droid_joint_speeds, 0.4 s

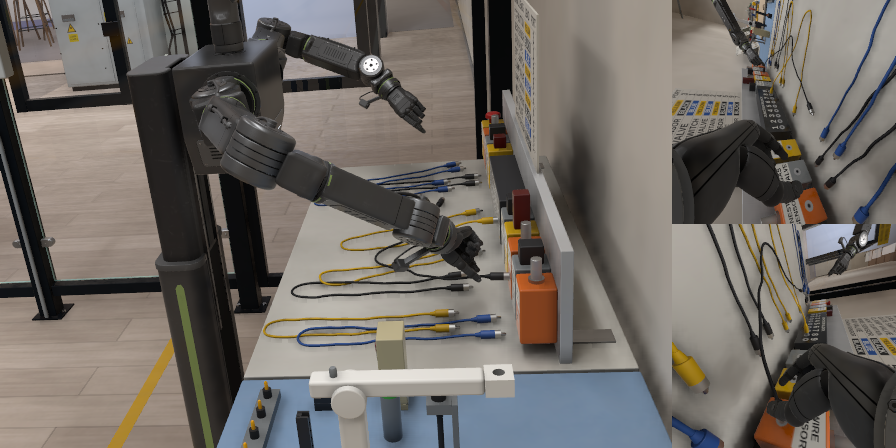R joints 99 70 -132 96 -21 21 45, 530 -312 71, 61 1 -79, 1 100 2, 13, tips 13 22 105, 13 58 106, 5 37 59, -8 34 54, -18 33 47. L joints 64 102 -84 118 127 -26 -105, 429 392 152, 62 13 -77, -21 98 -1, 19, tips 13 -18 104, 13 -61 105, 5 -37 62, -8 -34 56, -18 -33 50. Torso joints 778. Base. Camera 476 -1630 721, -13 92 -38, 99 10 -10

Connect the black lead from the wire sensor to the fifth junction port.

[0.64, 0.51, -0.31, 0.49, -0.87, 0.16, 0.73, 0.76, -0.003, 0.001, 0.001, -0.001, -0.004, 0.002, 0.000, 0.000, 0.004, 0.000, 0.000, 0.000, 0.000, 0.000, 0.000, 0.13, -0.30, -0.26, 0.43, -3.38, -0.13, 3.61, 0.77, 0.000, 0.000, 0.000, 0.000, 0.000, 0.000, 0.000, 0.000, 0.000, 0.000, 0.000, 0.000, 0.000, 0.000, 0.000, 0.005, 0.000, 0.000, 0.000]
